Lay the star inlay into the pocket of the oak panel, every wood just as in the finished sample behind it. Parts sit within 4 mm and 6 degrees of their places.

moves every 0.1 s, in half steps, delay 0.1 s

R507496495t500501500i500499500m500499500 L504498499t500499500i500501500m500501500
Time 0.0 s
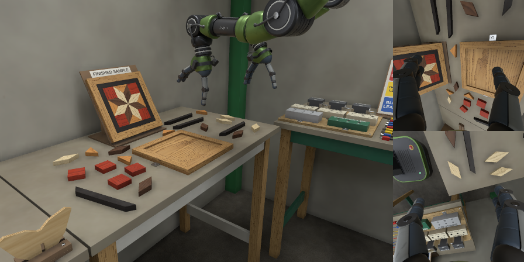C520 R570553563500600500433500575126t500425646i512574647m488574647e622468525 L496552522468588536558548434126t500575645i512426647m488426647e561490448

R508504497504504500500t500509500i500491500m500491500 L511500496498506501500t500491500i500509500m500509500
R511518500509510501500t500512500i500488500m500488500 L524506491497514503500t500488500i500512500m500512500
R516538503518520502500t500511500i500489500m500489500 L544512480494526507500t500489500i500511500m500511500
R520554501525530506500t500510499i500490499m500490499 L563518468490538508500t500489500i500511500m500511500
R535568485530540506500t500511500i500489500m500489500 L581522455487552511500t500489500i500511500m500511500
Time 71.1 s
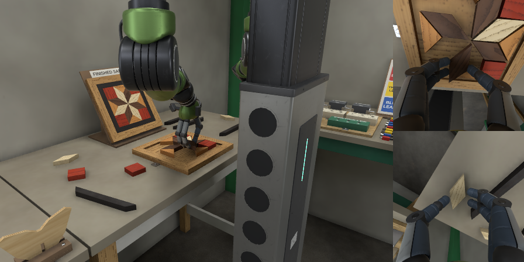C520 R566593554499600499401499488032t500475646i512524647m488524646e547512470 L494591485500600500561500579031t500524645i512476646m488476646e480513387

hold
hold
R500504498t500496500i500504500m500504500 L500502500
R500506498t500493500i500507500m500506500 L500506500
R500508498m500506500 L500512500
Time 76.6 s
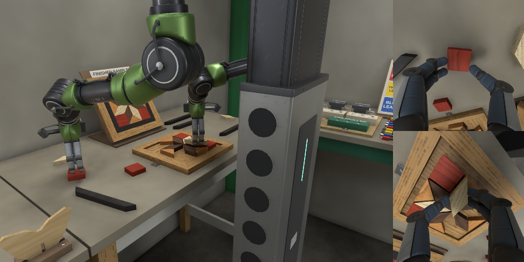C520 R500591492500600500512500401031t500476645i512524647m488524647e579508501 L408594448500600500463500593040t500529645i512472647m488472646e490514399

R502504502497500505500 L502502500t500504500i500496500m500496500
R502508502 L502506500t500510500i500490500m500490500
R502510502497500505500 L500508500
R502510502 L500510500
R502508500 L500514500
L502520500
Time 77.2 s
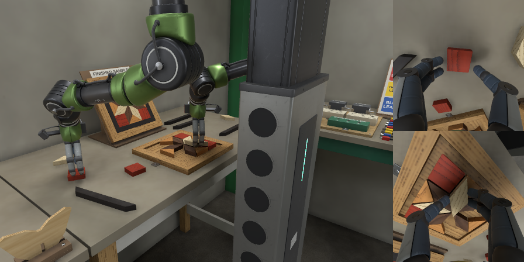C520 R500592493498600498512498401031t500476645i512524647m488524647e581508501 L408596448500600500463500593058t500538645i512463647m488463647e489514399

L502520500
L502516500
L500508498500500502500
L502504498
hold
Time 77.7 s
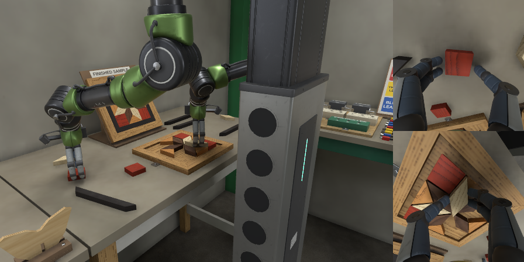C520 R500593493498600498512498401031t500476645i512524647m488524647e581508501 L408599448500600500463500593059t500539645i512462647m488462646e488514399

hold
hold
R500502500t500502499i500498500 L500500500t500496500i500504500m500504500
R500504500t500501500i500499500m500499500 Lt500488500i500512500m500512500
Rt500499500i500501500m500501500 L500502500i500512500
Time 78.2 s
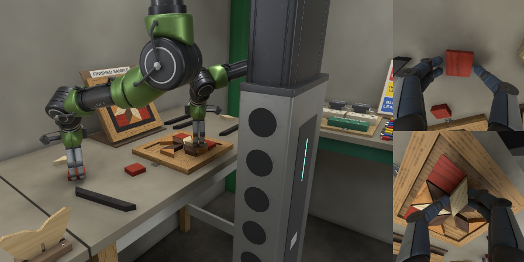C520 R500593493498600498512498401032t500475645i512524647m488524647e581508501 L408599448500600500463500593056t500537645i512464647m488464647e489514399

R502498500t500498500i500502500m500503500 Lt500497500i500502500m500502500
R502484502500502502500t500497500i500504500m500504500 L502500500t500497499i500502499m500502499
R506470509500504502500t500497500
R513468532500512500500t500497500 Lt500495499i500505499m500505499
R522472559500520500500 L502496500
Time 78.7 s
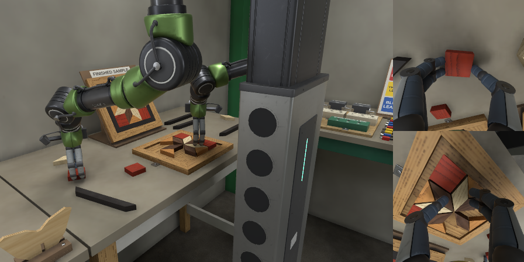C520 R501591494497600498511499401039t500472646i512528647m488528647e582507501 L408600448500600500463500593046t500532645i512468647m488469646e489514399

R533482588502530498500 L502484500
R542490609502538500500 L504468499
R546494620502542500500 L513448506500506500500
R549498626502544500500 L525434518500512500500
R550498628502544500500 L551436538500526500500
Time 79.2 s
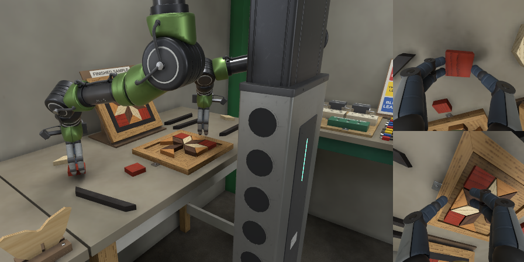C520 R508588513498600498488498401041t500470646i512528647m488528647e588505487 L409594448500600500464500593046t500532645i512469647m488469646e490514399

R548500630502544500500 L576448556500538500500
R548500630500542500500 L595468569500548500500
R548500628500542500500 L604482578500552498500
R544500618502538498500 L606492580502554498500
R540500607504536497500 L609498581502556498500
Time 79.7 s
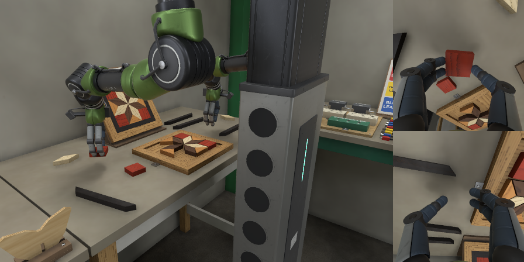C520 R517588540497600498458497409041t500470646i512528647m488528647e574508468 L425586461499600499492501600046t500532645i512469647m488469646e494513393

R538500607503536495500 L608500579502556498500
R541498615503540495500 L609500581502556498500
R545498624504542497500 L609500581502556498500
R548498628504542497500 L609500581502556498500
R548498630502542498500 L606504578502552498500
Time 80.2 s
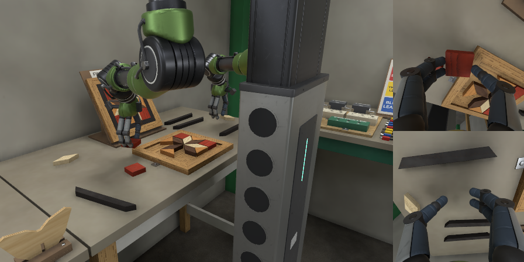C520 R526588563498600500435499424041t500470646i512528647m488528647e557512474 L447585478499600500532501595046t500532645i512469647m488469646e489513390

R548500630502544498500 L599508573502550498500
R545504624500542498500 L583516559502542498500
R543510614500540498500 L564524546500532498500
R535518591500532498500 L541526528500520500500
R528526568502524498500 L522524513
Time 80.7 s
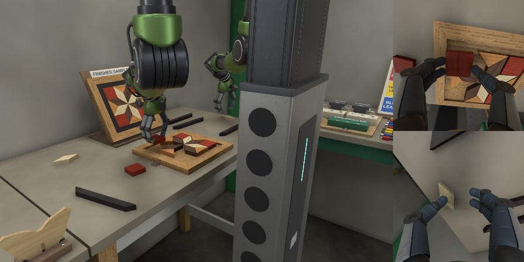C520 R535589589499600500416499446041t500470646i512528647m488528647e546514497 L465589491500600499559501581046t500532645i512469647m488469646e483514396

R516528538502514498500 L509514503
R507524517
R503514504 L500502498502500498500
hold
R500502498 L500500498
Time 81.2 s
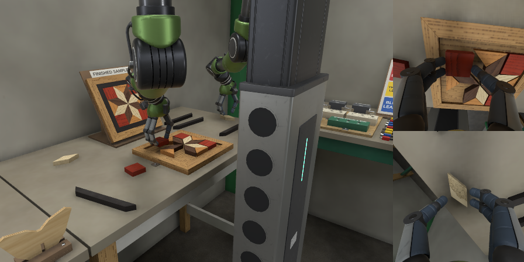C520 R538594596500600500411500454041t500470646i512528647m488528647e543512508 L466591492500600500561500579046t500532645i512469647m488469646e482514399

hold
hold
hold
R499504496t500498500i500502500m500502500 L499500496
R499510496 L499504496500502500500
R499518496t500498500 L499510496
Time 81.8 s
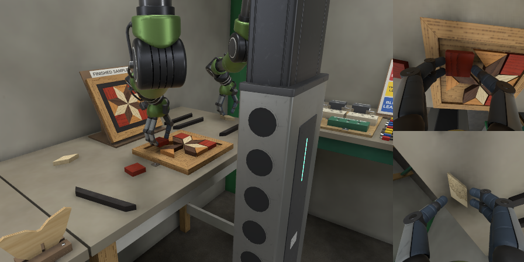C520 R538595596500600500411500454041t500470646i512529647m488529647e543512508 L466591492500600500561500579046t500532645i512469647m488469646e482514399

R500520498 L500516498
R500518498 L500520498
R500514500 L502520498
L502516498
R502502498 L502512498
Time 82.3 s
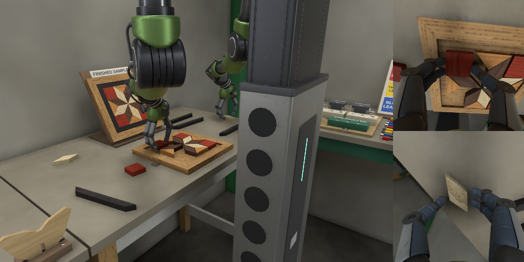C520 R538599596500600500411500454045t500468646i512530647m488530647e543512510 L466594492500600500562500579046t500532645i512469647m488469646e481514400

hold
hold
hold
hold
R500500498t500509500i500491500m500491500 L500502498t500497500i500502500m500502500
Rt500512500i500488500m500488500 L500504498t500501500i500501500m500501500
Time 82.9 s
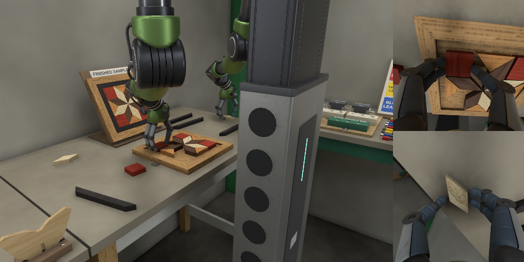C520 R538599596500600500411500454045t500469646i512530647m488530647e542512510 L466596492500600500562500579046t500532645i512469647m488469646e481514400

R500500498t500506500i500495500m500495500 Lt500502500i500498500m500498500
Rt500504499i500496499m500497499 L501498496t500503500i500497500m500497500
R502500498t500504498m500497498 L501482496500502502500t500503500i500496500m500496500
Rt500506498i500495498m500495498 L501466494500506502500
Rm500495499 L496458490500522500500
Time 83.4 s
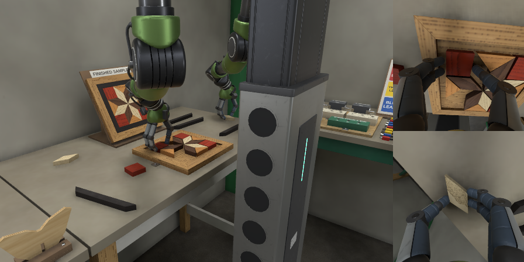C520 R538600596500600500411500454031t500475645i512524647m488524647e542512510 L466595492500600500562500578052t500535645i512466647m488466647e481514400

R500496498i500495499 L493458483500540500500
R500482498 L488468476500562500500
R497464494500502500500 L487476468500576500500
R491442483500512502500 L484486466500584500500
R480430465500526502500 L486492464500588500500
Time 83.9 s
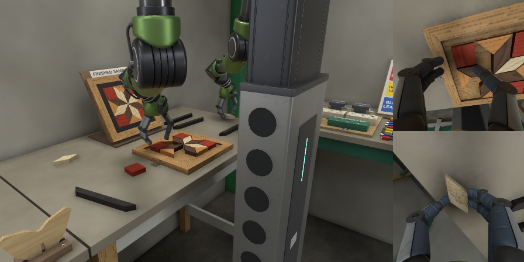C520 R538597596500600500411500454031t500475645i512524647m488524647e543512509 L464588488499600500586500551054t500536645i512465647m488465646e482514400

R463434435498548502500 L486496464498588502500
R446450410498568502500 L486498464499588504500
R438470395497580509500 L486498464498586512500
R435484389499586516500 L488500463501584518500
R439494390500586526500 L490500463504584526500
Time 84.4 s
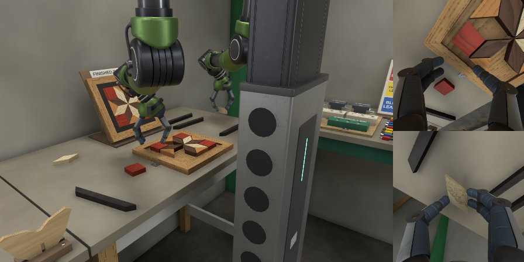C520 R528586581497600501400497492031t500475645i512523647m488524647e543514501 L461588481495600501599505491054t500536645i512465647m488465647e480514404

R439498390504584534500 L490498463506584525500
R439500388508584533500 L490498461510584523500
R435500387509586527500 L486498462509584517500
R432500384505588517500 L486500462508586511500
R430498384504590510500 L484500462505588507500
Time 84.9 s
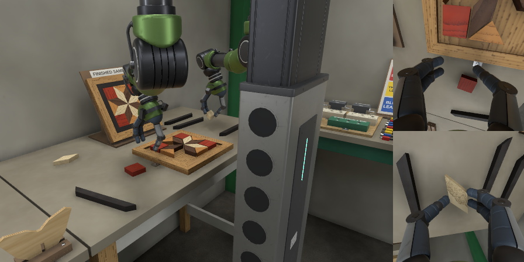C520 R515586559481597514416476549031t500475645i512523647m488524647e550514487 L458588474484598514575521437054t500536645i512465647m488465647e482514398

R428500384501590506500 L484500464503588504500
R430500382498590502500 L484500464500588502500
R430500384492590501500 L484500466500588500500
R432500384486590498500 L484498464498588500500
R433500387475588498500 L486500464494588501500
